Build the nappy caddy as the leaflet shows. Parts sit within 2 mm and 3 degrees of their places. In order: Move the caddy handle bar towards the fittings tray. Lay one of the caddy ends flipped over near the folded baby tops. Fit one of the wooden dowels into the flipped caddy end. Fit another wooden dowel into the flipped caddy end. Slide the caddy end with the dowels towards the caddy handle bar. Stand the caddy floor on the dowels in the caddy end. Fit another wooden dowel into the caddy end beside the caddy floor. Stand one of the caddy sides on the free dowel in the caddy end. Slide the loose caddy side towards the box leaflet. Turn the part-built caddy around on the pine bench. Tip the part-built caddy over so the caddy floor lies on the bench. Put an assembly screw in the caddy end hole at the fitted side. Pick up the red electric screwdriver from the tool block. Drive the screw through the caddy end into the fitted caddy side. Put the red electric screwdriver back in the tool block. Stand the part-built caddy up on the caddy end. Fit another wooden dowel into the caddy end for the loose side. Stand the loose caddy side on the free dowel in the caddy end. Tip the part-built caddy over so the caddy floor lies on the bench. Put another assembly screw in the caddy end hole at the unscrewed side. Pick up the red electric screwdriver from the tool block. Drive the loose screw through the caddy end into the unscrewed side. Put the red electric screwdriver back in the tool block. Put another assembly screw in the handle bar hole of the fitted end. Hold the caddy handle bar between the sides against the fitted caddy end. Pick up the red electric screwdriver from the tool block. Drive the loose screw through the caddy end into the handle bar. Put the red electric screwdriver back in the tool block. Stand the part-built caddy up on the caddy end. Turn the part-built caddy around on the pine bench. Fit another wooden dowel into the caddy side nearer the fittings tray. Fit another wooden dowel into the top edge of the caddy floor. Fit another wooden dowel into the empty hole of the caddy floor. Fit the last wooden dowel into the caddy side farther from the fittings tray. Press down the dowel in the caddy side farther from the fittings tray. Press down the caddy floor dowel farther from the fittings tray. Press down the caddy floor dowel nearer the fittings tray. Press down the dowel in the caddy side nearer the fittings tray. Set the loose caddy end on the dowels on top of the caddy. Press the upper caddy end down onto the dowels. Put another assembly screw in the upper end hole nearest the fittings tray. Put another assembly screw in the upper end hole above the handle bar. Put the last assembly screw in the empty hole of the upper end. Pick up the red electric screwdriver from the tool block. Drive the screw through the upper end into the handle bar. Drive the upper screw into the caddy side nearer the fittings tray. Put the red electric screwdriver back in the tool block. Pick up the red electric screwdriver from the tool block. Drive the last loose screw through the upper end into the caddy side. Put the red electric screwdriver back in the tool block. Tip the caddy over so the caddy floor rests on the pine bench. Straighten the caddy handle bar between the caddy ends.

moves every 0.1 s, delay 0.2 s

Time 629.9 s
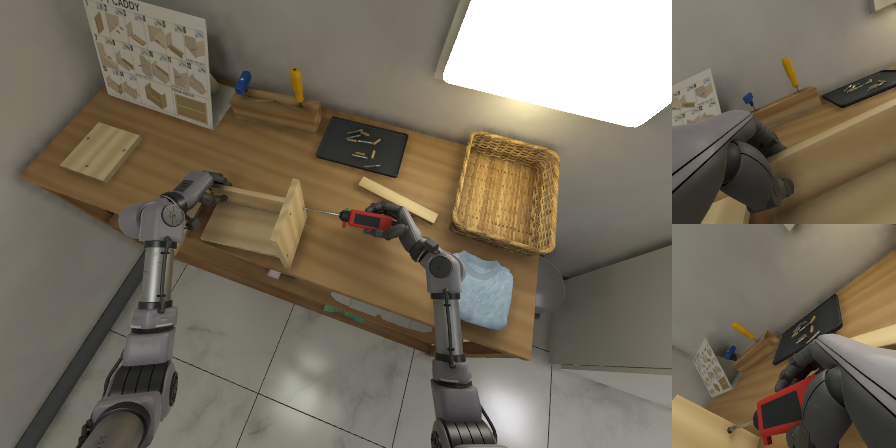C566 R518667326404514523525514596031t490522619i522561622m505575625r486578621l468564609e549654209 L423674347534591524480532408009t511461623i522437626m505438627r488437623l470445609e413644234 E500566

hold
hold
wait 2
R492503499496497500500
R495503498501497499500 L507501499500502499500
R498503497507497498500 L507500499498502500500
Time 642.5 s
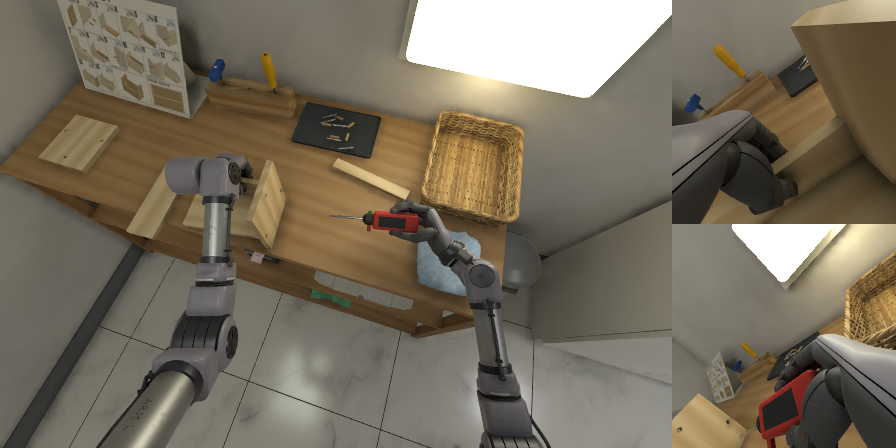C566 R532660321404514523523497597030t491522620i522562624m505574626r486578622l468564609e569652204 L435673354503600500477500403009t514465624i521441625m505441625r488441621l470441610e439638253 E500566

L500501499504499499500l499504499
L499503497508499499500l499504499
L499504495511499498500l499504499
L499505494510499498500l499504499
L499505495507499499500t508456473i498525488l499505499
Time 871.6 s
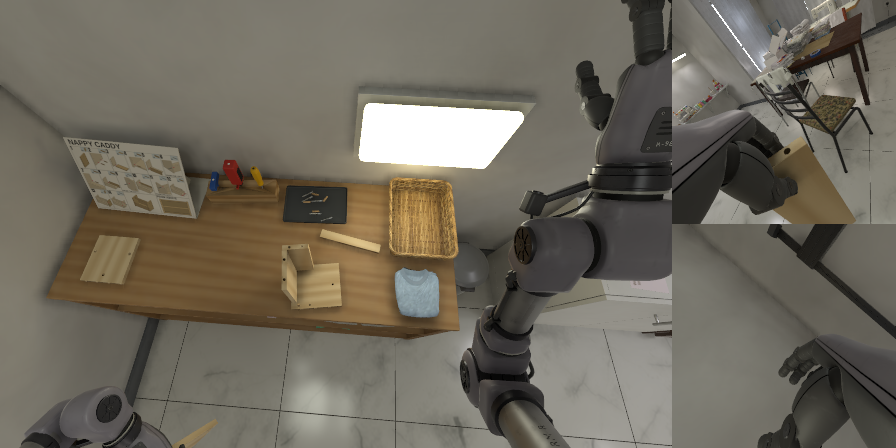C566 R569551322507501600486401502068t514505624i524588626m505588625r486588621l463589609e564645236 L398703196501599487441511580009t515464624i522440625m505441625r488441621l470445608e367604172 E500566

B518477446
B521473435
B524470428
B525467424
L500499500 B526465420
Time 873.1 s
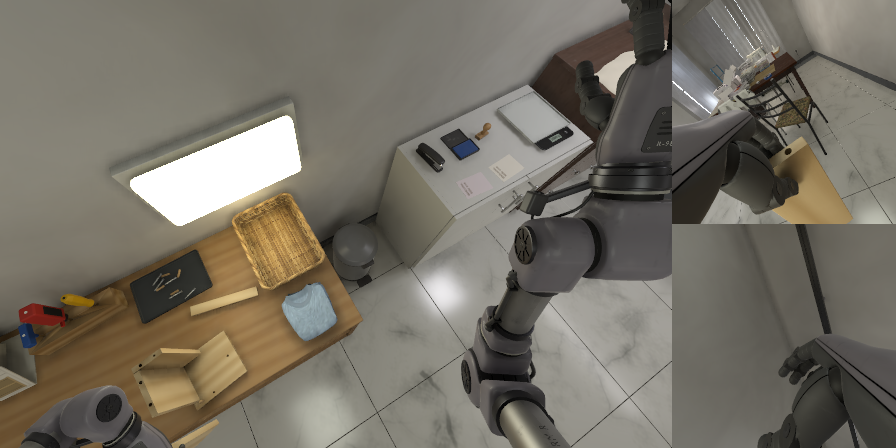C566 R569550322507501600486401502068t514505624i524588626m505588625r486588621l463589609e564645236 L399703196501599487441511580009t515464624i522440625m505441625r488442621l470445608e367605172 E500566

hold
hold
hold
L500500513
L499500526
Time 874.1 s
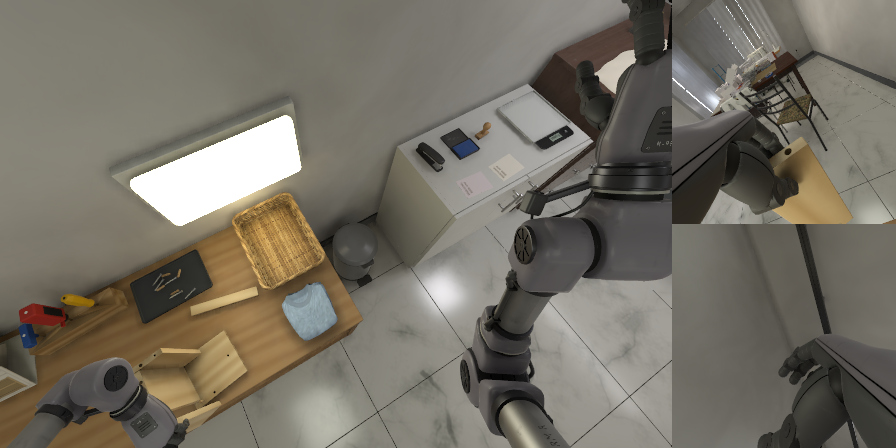C566 R569550322507501600486401502068t514505624i524588626m505588625r486588621l463589609e564645236 L398703211502599487441511580009t515464624i522440625m505441625r488442621l470445608e371614177 E500566

hold
hold
hold
hold
hold
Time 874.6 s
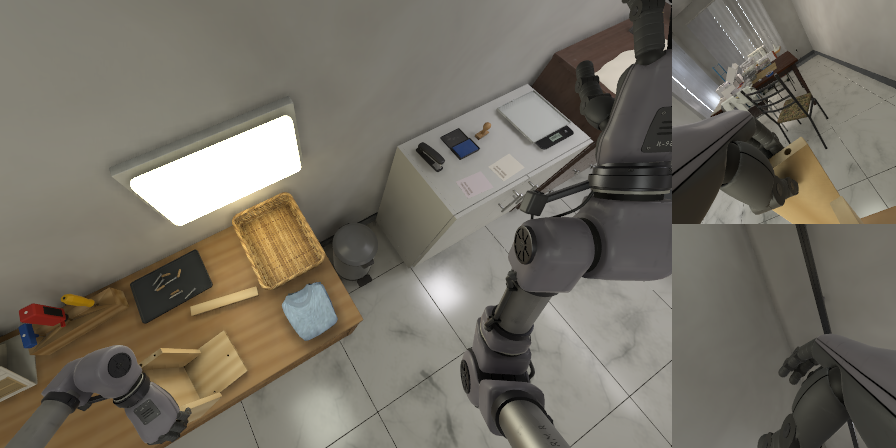C566 R569550322507501600486401502068t514505624i524588626m505588625r486588621l463589609e564645236 L399703214501599487441511580009t515464624i522440625m505441625r488442621l470445608e372616179 E500566

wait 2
L495504506499502502500
L491509511498504504500
L491511513498505504500
L493509510498504503500
L495505506499503502500
L498501503500501501500
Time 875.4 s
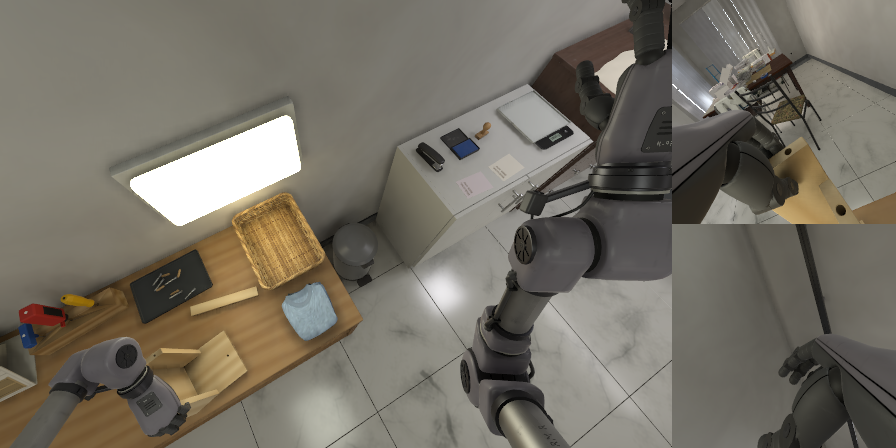C566 R569550322507501600486401502068t514505624i524588626m505588625r485588621l463589609e564645236 L395706217496599485445511583009t515464624i522440625m505441625r488442621l470445608e376623182 E500566

hold
hold
hold
L501499501
L501499503
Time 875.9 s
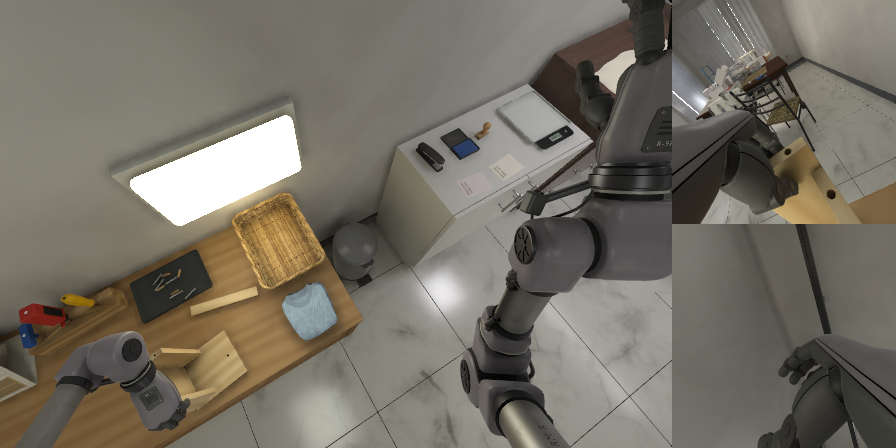C566 R569550322507501600486401502068t514505624i524588626m505588625r486588621l463589609e564645236 L394707219495599485446510584009t515464624i522440625m505441625r488442621l470445608e377624183 E500566

hold
L501500501
L500502500
L500505500
L500506500
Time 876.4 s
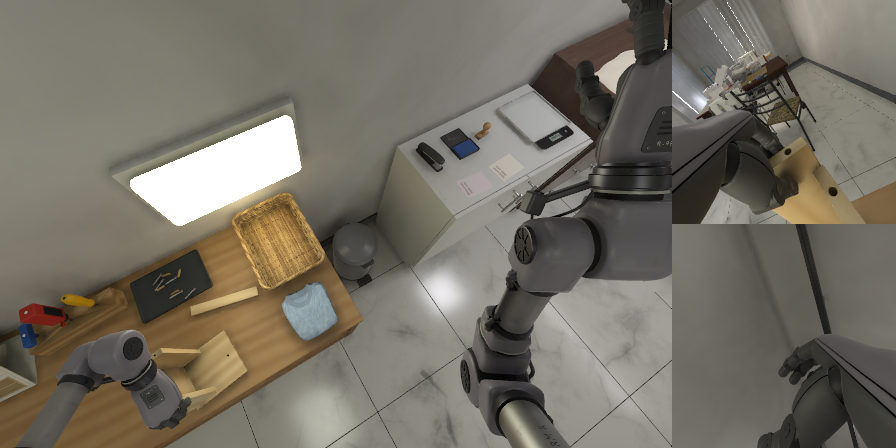C566 R569550322507501600486401502068t514505624i524588626m505588625r486588621l463589609e564645236 L395707219495599485446510584009t515464624i522440625m505441625r488442621l470445608e377625183 E500566

L501506500
L500505500
L500505500
L499506500
L500507500
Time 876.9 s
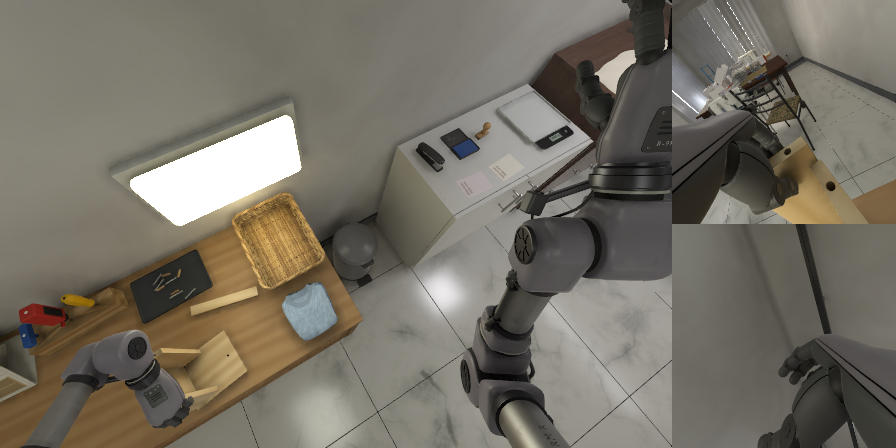C566 R569550322507501600486401502068t514505624i524588626m505588625r485588621l463589609e564645236 L395710219495599485446510584009t515464624i522440625m505441624r488442621l470445608e379627183 E500566

L500499500
L500498499
hold
hold
hold
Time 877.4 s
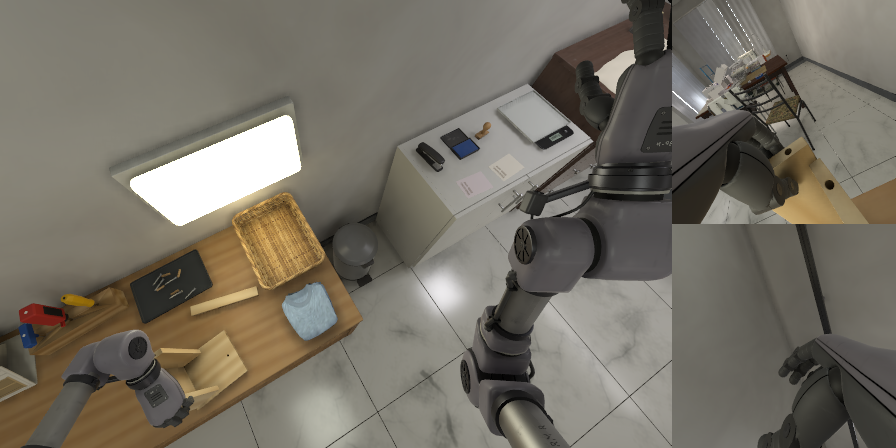C566 R569550322507501600486401502068t514505624i524588626m505588625r485588621l463589609e564645236 L395710219495599485446510584009t515464624i522440625m505441624r488442621l470445608e379627183 E500566

hold
Lt505461478i498527486m500511494r500502500
Lt504468484i498523489m500509496r500501500l499499500
Lt503475490i498519492m500507497
Lt503483494i499515494m500505498r500501500l499498501
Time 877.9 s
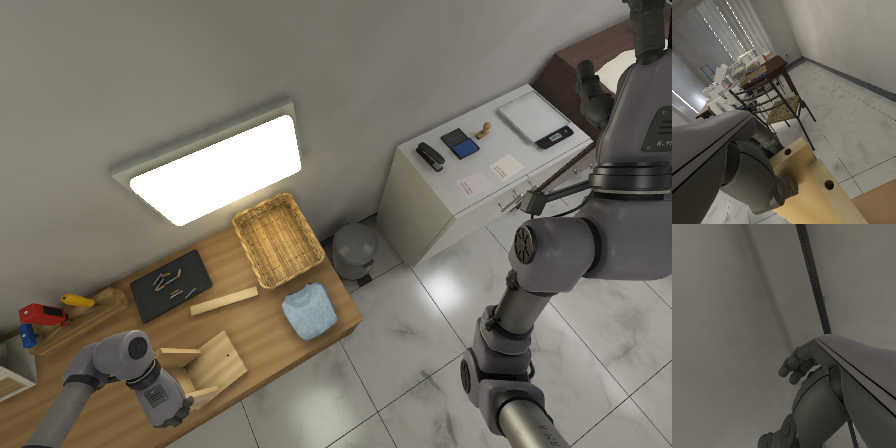C566 R569550322507501600486401502068t514505624i524588626m505588625r486588621l463589609e564645236 L395710219495599485446510584009t515464624i522440625m505441625r488441621l470444608e379627183 E500566

Lt502487496i499511496m500504499r499500500l499498501
Lt502489496i499508497m500502499
L499501499t502491497i500506498
L499511499t502492498l500501500
L499523499t501492498i500505499m500501500r500501500
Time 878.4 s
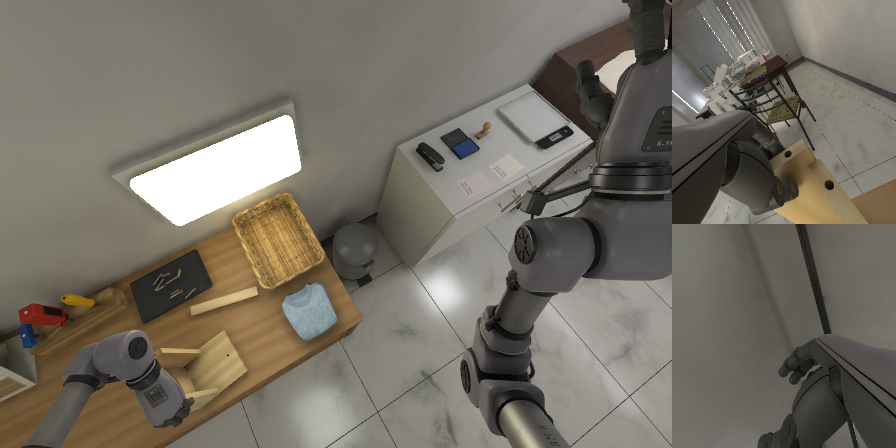C566 R569550322507501600486401502068t514505624i524588626m505588625r485588621l463589609e564645236 L395710219495599485446510584011t514466624i522440625m505441625r488441622l470442609e379627183 E500566

L501530499t501493499
L501530499500501500500t500494498i500504499
L500524499
L500517500
L499515499i500503499r500501500
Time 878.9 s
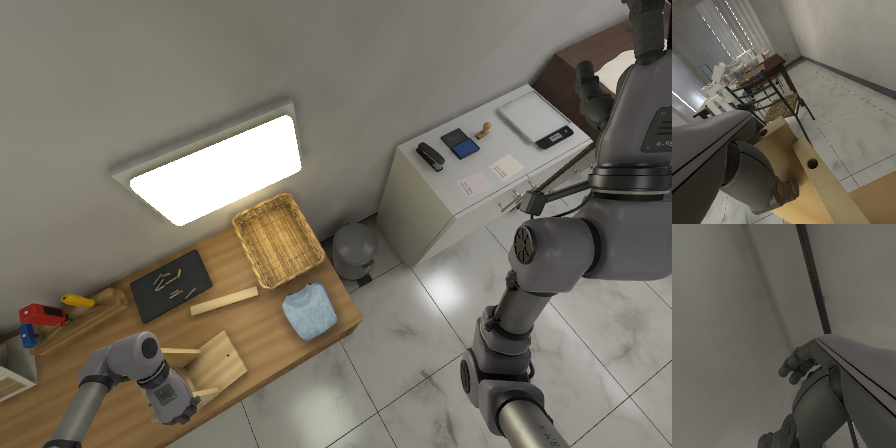C566 R569550322507501600486401502068t514505624i524588626m505588625r486588621l463589609e564645236 L395722219495599484446511584012t515467624i522440625m505441625r488441622l470443609e386634186 E500566

L500517498
L500515498
Lt500491498r500501500
hold
hold
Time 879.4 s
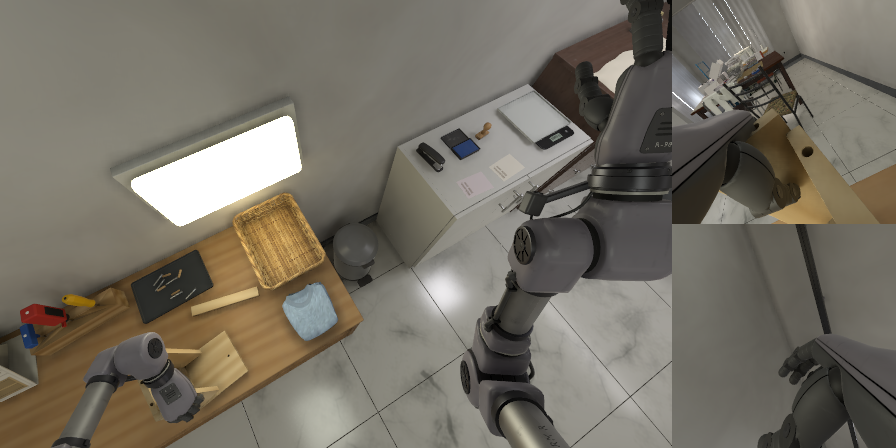C566 R569551322507501600486401502068t514505624i524588626m505588625r486588621l463589609e564645236 L395724219494599486446509584013t516469625i522441625m505441625r488443622l470443609e387635186 E500566

Lr500501500
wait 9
L499508498498500499500t501480494i499508498m500503499r500502499l500501500
L499504499t503465485i499516494m500507497r500504498l500502500
L499503499t506452472i498524488m500511494r500506498l500503499
Ll500503499
Lt507452471i498525488m500510495
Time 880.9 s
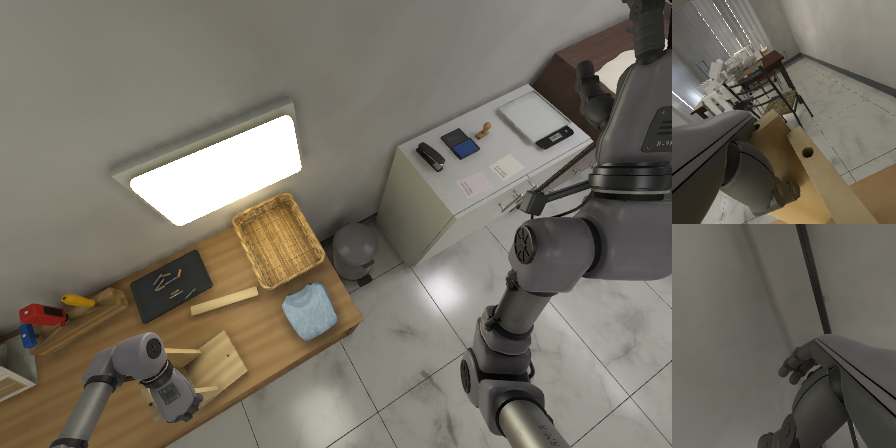C566 R569550322507501600486401502068t514505624i524588626m505588625r486588621l463589609e564645236 L395723219494599486446508584009t515467624i521442625m505444624r489446621l470445609e387634185 E500566

L499504499497501498500r500504498
Lr500505498
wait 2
L499496499
L499490498
L499491500
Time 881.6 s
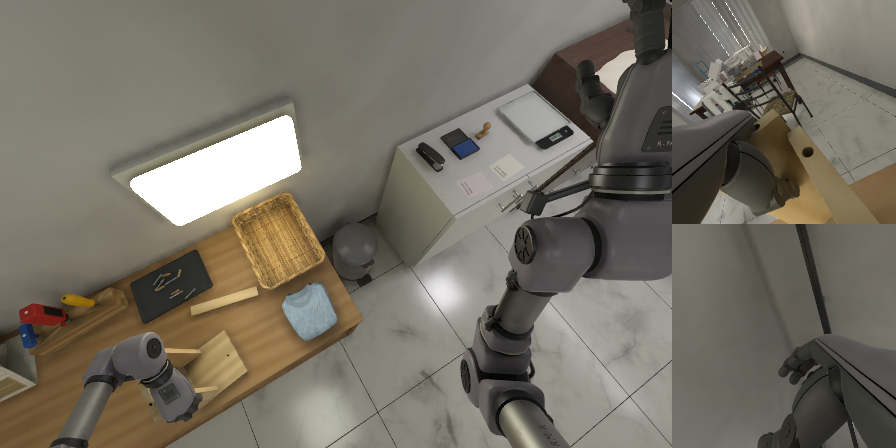C566 R569550322507501600486401502068t514505624i524588626m505588625r486588621l463589609e564645236 L395724219494599486447508584009t516466624i521442625m505444624r489447621l471446608e386634185 E500566

L500495501
hold
hold
hold
hold
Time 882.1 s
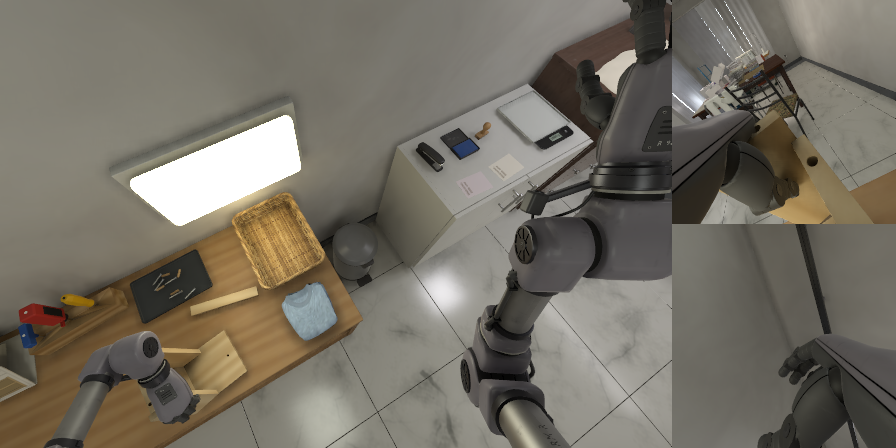C566 R569550322507501600486401502068t514505624i524588626m505588625r485588621l463589609e564645236 L395721219495599484447511584009t515466624i521441625m505443624r489446621l471446608e385633186 E500566

hold
L500500501
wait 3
B503497498
B512488492
B521478486
B526473483
B522478486
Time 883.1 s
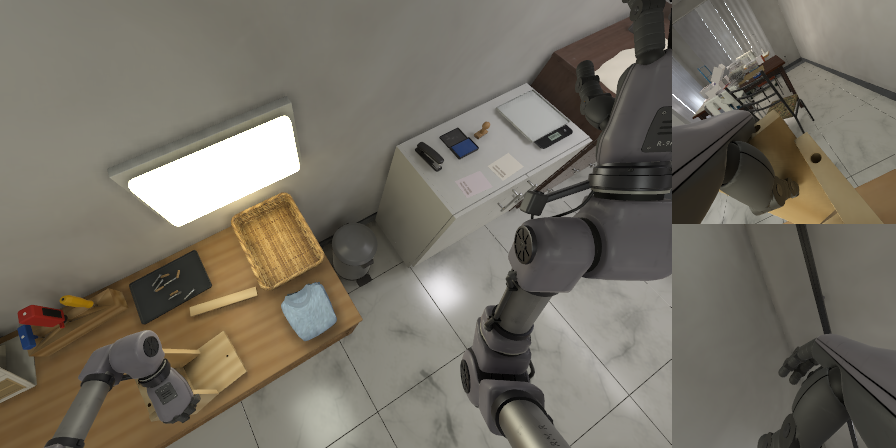C566 R569551321507501600486401502068t514505624i524588626m505588625r486588621l463589609e566645237 L394721219495599484447511584009t515466624i521441625m505443624r489446621l471446608e387633188 E500566

B512488492
hold
hold
L499500499
hold
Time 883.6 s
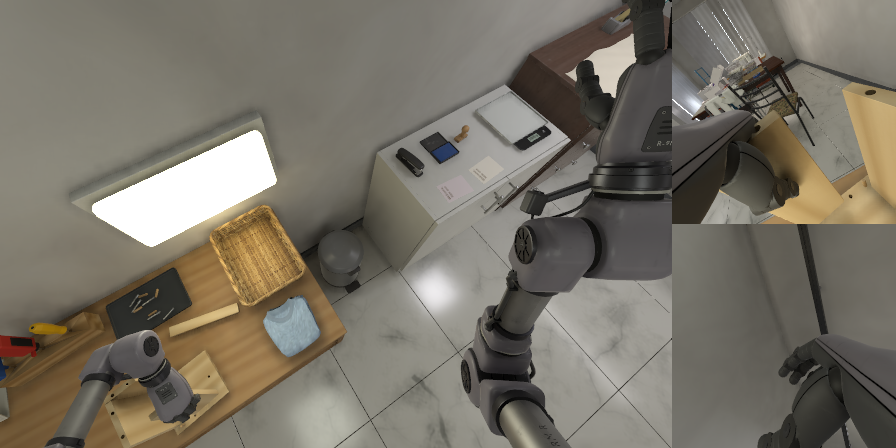C566 R569550322507501600486401502068t514505624i524588626m505588625r486588621l463589609e564645236 L395721219495599484447511584009t515466624i521441625m505443624r489446621l471446608e386633186 E500566

hold
hold
hold
L500497490501500499500
L499494479
L496491468501500499500
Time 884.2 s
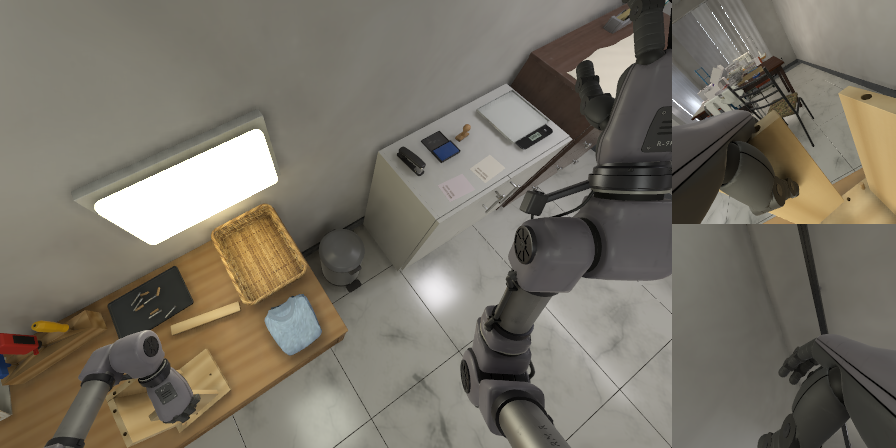C566 R569550322507501600486401502068t514505624i524588626m505588625r486588621l463589609e564645236 L395721219495599484447511584009t515466624i521441625m505443624r489446621l471446608e385633185 E500566

L493488465501499499500
L488487465501497500500
L485488470500497501500
L486490478499497501500
L489493485t508454472i498526486r501507497
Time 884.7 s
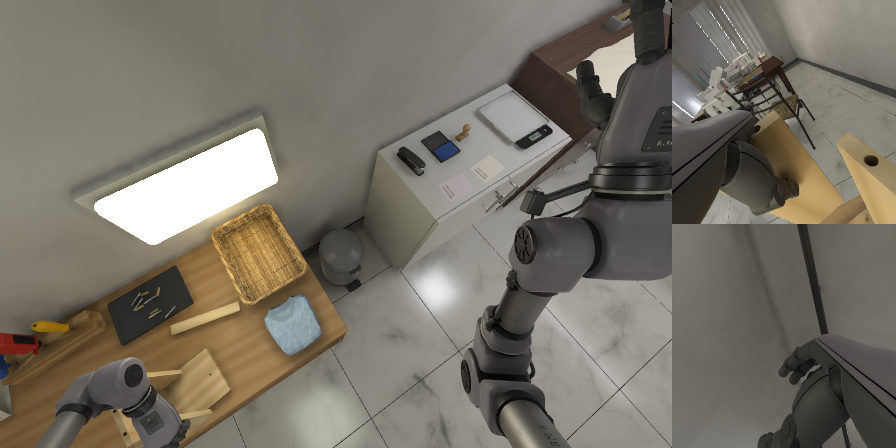C566 R569550322507501600486401502068t514505624i524588626m505588625r486588621l463589609e564645236 L391716203496599486445510583009t515466624i521441625m505443624r489446621l471446608e376619174 E500566

L493496493499498500500
L497498497
hold
hold
L495506506503503501500
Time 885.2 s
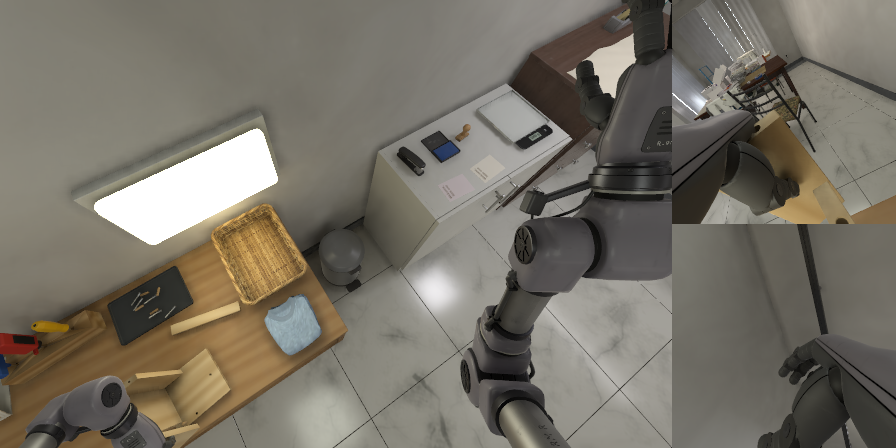C566 R569550322507501600486401502068t514505624i524588626m505588625r486588621l463589609e564645236 L387713198496599484442511581009t516466624i521442625m505443624r489446621l471446608e372614173 E500566

L490512512506505502500
L489514514507504502500
L490511512506504501500
L494506507
hold
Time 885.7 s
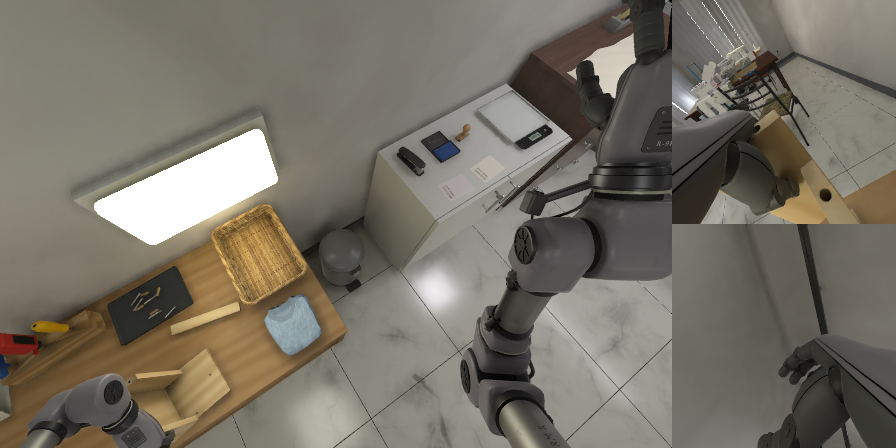C566 R569550322507501600486401502068t514505624i524588626m505588625r486588621l463589609e564645236 L383718202494599492447503584009t516466624i521442625m505443624r489446621l471446608e374617175 E500566

hold
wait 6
L500500500
L500502500
L501504500
L501506500
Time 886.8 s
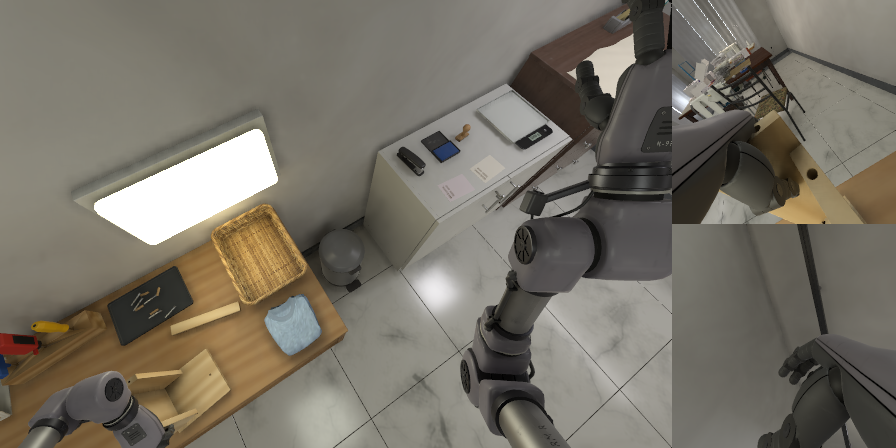C566 R569550322507501600486401502068t514505624i524588626m505588625r486588621l463589609e564645236 L382719203494600494448502585009t516466624i521442625m505443624r489446621l471446608e374618175 E500566

L500506500
L499505500
L500505501
L500506500
L500506500
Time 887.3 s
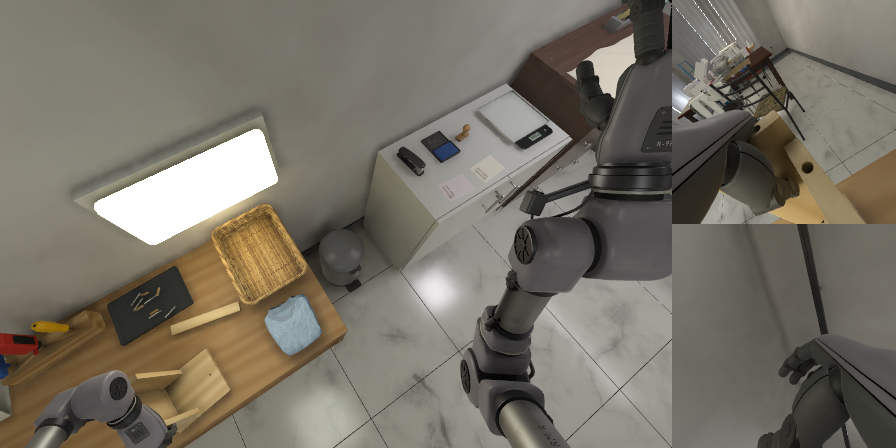C566 R569550322507501600486401502068t514505624i524588626m505588625r486588621l463589609e564645236 L383723204494600494448502585009t516466624i521442625m505443624r489446621l471446608e376620175 E500566

L499505500
L500505500
L501506500
L501507500
L500499500
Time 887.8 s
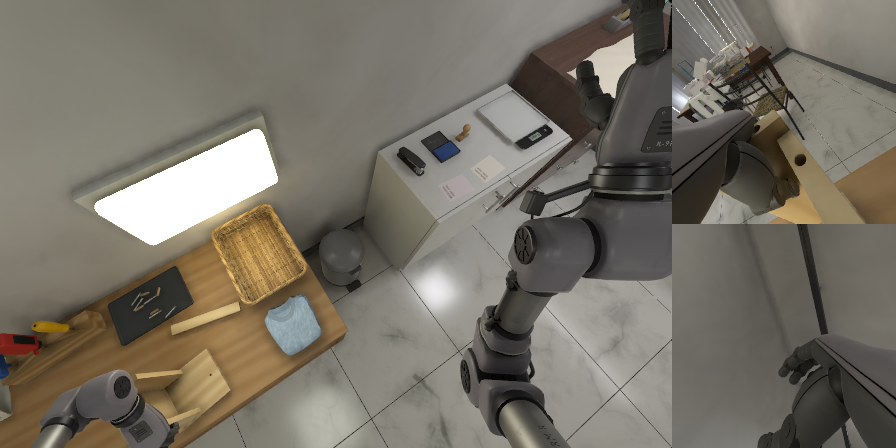C566 R569550322507501600486401502068t514505624i524588626m505588625r486588621l463589609e564645236 L383725204494600494448502585009t516466624i521442625m505443624r489446621l471446608e378623176 E500566

hold
hold
hold
hold
hold
Lt507456475i498524489m500509496
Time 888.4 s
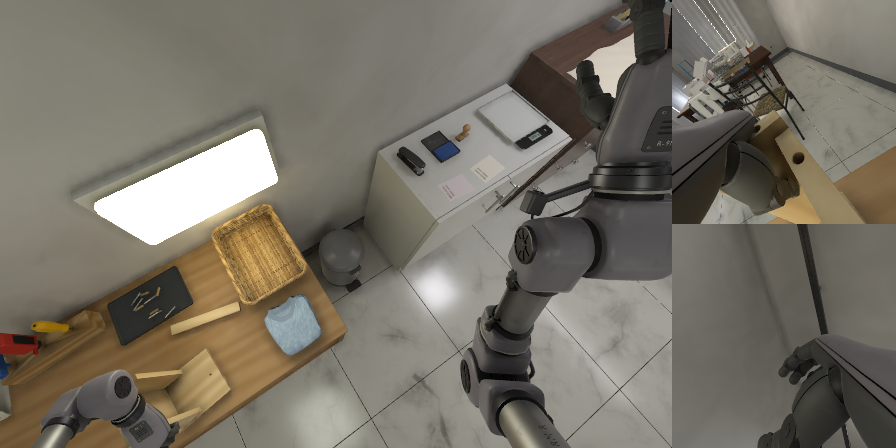C566 R569550322507501600486401502068t514505624i524588626m505588625r486588621l463589609e564645236 L383725204494600494448502585009t516466625i521441626m505443625r489446621l470445608e378623176 E500566

Lt505463482i498520492m500507497r500506497l499499500
Lt504470487i499516494m500505498r500505498
Lt503478492i499512496m500503499r500504498l499498501
Lt503483495i499509497m500501500r500503498l499498501
Lt502486496i499508497m500501499
Lt502489497i499506498r500502499
L500500499t501490497m500501499r500501499
L500501499i500505498
L500505499t500491497m500501500r500501500
L500510499m500500501r500499500
L500514499t500491498
L500516499t500492498i500504499r500501500
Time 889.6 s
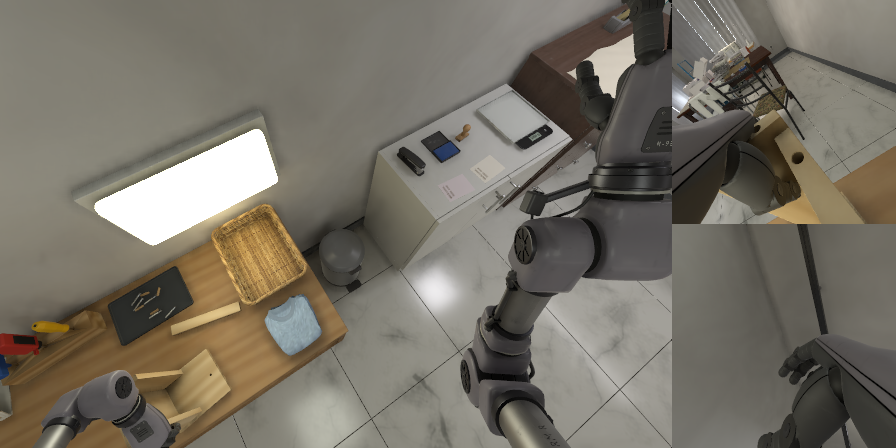C566 R569551322507501600486401502068t514505624i524588626m505588625r486588621l463589609e564645236 L383726204494600494448502585011t516468625i522441625m505442625r489445621l470444609e379623176 E500566

L500514499t499491498m500500499r500499501
hold
L500510498
hold
L500511498t500494498i500503499
L501511498t500498500i500501500
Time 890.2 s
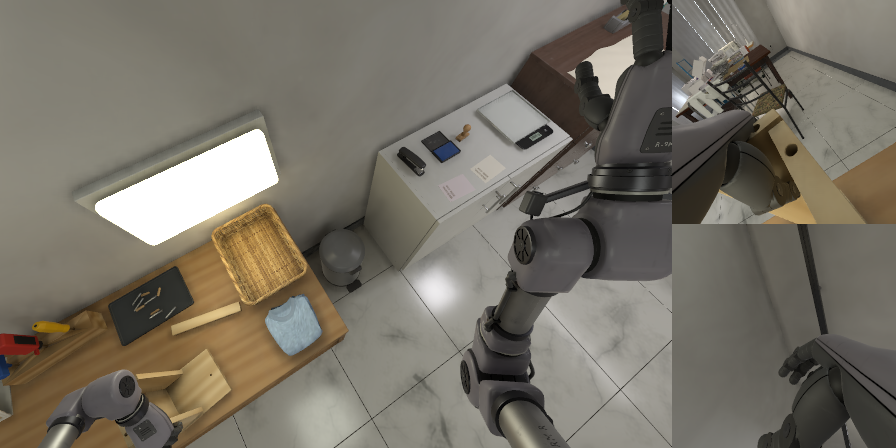C566 R569551322507501600486401502068t514505624i524588626m505588625r486588621l463589609e564645236 L383728204494600494448502585012t516468625i522440625m505442625r488444622l470444609e380625176 E500566

Lt500501500i500499500
L501510498m500499500r500499500l500499500
L501510499i500499500m500498500r500498500l500498500
Lt500500499i500498500
Lt500502499i500496500m500496500r500496500l499496500
Lt499505499i501493500m500493500r499492500l499493500
L500509499499500500500t499506499m500493500r499490500l498490500
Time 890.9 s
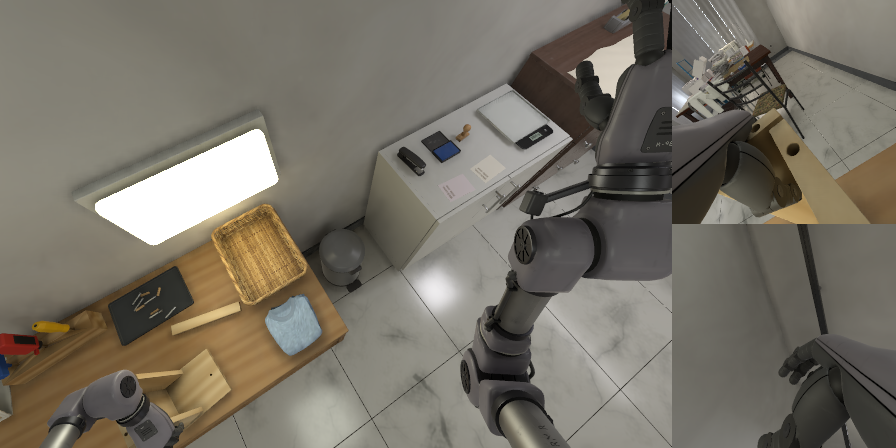C566 R569551322507501600486401502068t514505624i524588626m505588625r486588621l463589609e564645236 L383728204494600494448502585017t516471625i522439625m505440625r488442622l470442609e380625176 E500566

Lm500495501l498492500
Lt499501500i500498500m500497501l499495500
hold
Lt500498500
hold
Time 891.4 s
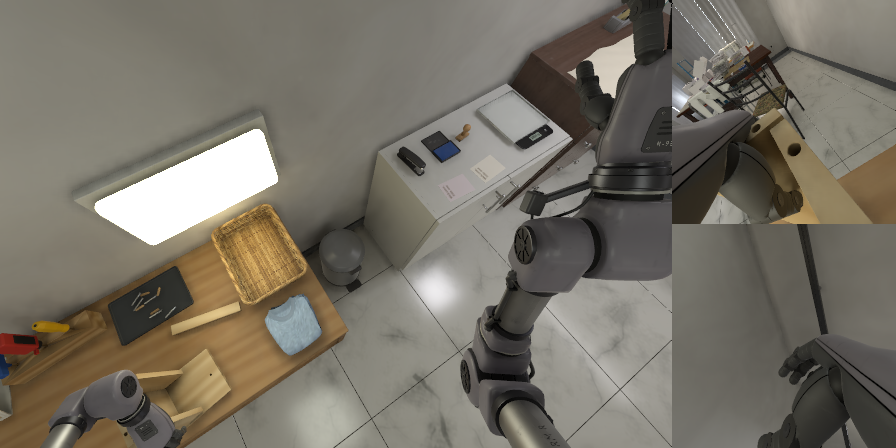C566 R569550322507501600486401502068t514505624i524588626m505588625r485588621l463589609e564645236 L384728203494600494448502585029t515475624i522432625m505432625r487432622l467431609e380625176 E500566

L498511500t500499500
L497513500
L497513500
L498513500
L498513501t500498500
hold
L499513500
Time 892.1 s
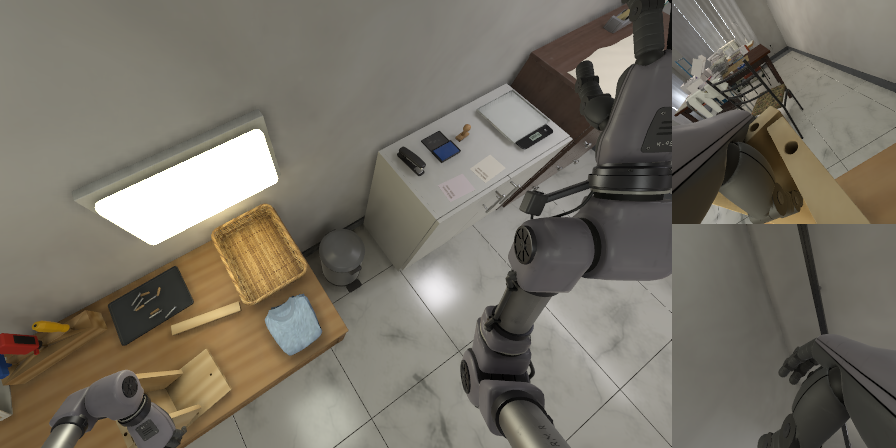C566 R569551322507501600486401502068t514505624i524588626m505588625r485588621l463589609e564645236 L383729203492600494448501585030t515476624i522432625m505432625r487432622l467431609e381626177 E500566

L499514500t500497500
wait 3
Lt500496499
L499514500
hold
L499514501
L499514501
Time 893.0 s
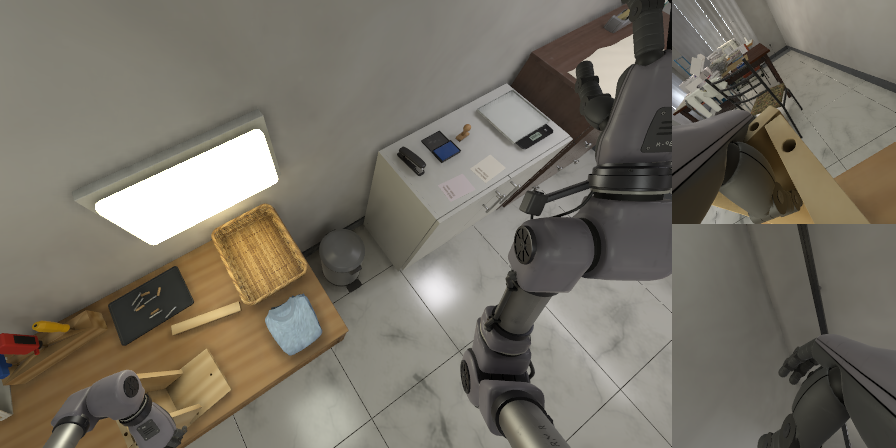C566 R569551322507501600486401502068t514505624i524588626m505588625r486588621l463589609e564645236 L383730203492599494448501585029t515476624i522432625m505432625r487432622l467431609e381626177 E500566

hold
L499515500t500496499
hold
hold
Lt499495500
hold
hold
Lt500495499
hold
L500514501
L500515501
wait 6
Lt499494498
hold
hold
hold
L499498500500500499500t499498499i500497500m500496500r500496500l499496500
L499481500500500500500t499499499i500496500
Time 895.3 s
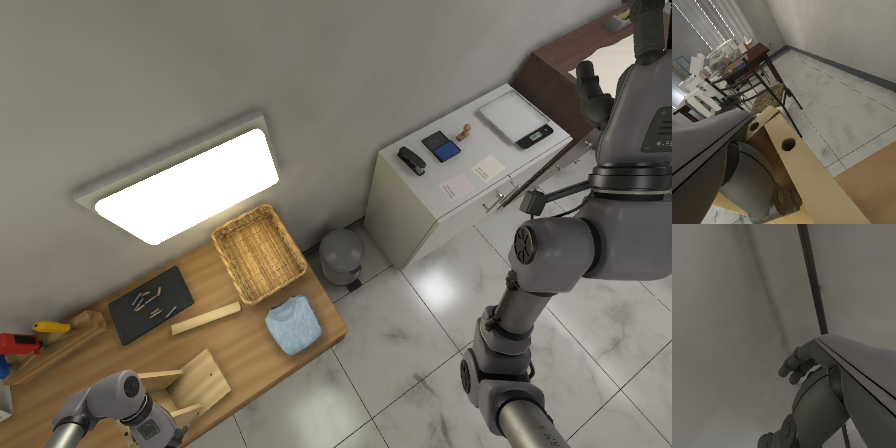C566 R569551322507501600486401502068t514505624i524588626m505588625r486588621l463589609e564645236 L383730203492599494448501585029t515475624i522432625m505432625r487432622l467431609e382627177 E500566

L498468499t499501500
L499461500498500498500t500502500
L501463499t501504501
L501468499499500498500
L501475499499500498500t501503501
